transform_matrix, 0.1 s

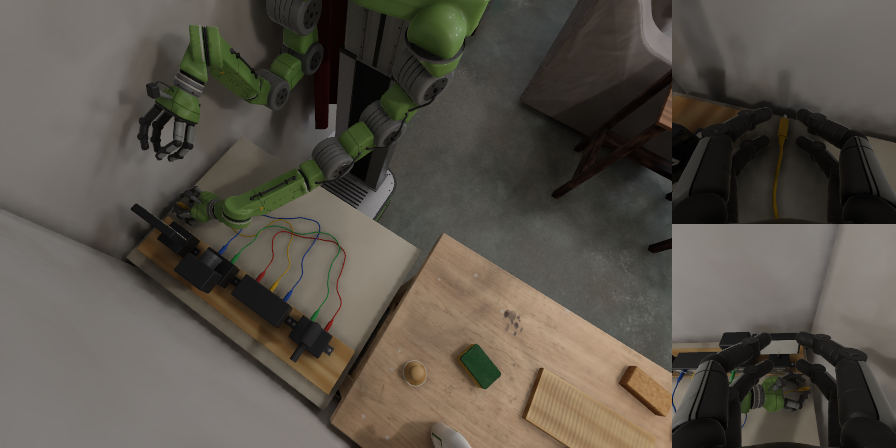R 607 -198 344, 86 0 -50, 0 -100 0, 27, tips 18 -21 146, 18 21 146, -18 21 147, -18 -21 147. L 641 -253 30, 21 -85 -49, -97 -24 0, 26, tips 18 21 146, 18 -21 147, -18 -24 147, -18 23 147. Base. Camera 746 356 1007, -31 -17 -93, -56 83 4
right matrix: 0.503 -0.003 0.864 0.607 -0.003 -1.000 -0.002 -0.198 0.864 -0.002 -0.503 0.344; gripper: 0.027; thumb: 0.018 -0.021 0.146; index: 0.018 0.021 0.146; middle: -0.018 0.021 0.147; ring: -0.018 -0.021 0.147
left matrix: 0.122 -0.971 0.208 0.641 -0.476 -0.241 -0.846 -0.253 0.871 0.004 -0.492 0.030; gripper: 0.026; thumb: 0.018 0.021 0.146; index: 0.018 -0.021 0.147; middle: -0.018 -0.024 0.147; ring: -0.018 0.023 0.147
base: 0.000 0.000 0.000

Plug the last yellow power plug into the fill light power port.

right matrix: 0.504 -0.003 0.864 0.607 -0.003 -1.000 -0.002 -0.198 0.864 -0.002 -0.504 0.344; gripper: 0.026; middle: -0.018 0.022 0.147; ring: -0.018 -0.022 0.147
left matrix: 0.122 -0.970 0.208 0.640 -0.476 -0.241 -0.846 -0.252 0.871 0.004 -0.492 0.040; middle: -0.018 -0.022 0.147; ring: -0.018 0.021 0.146
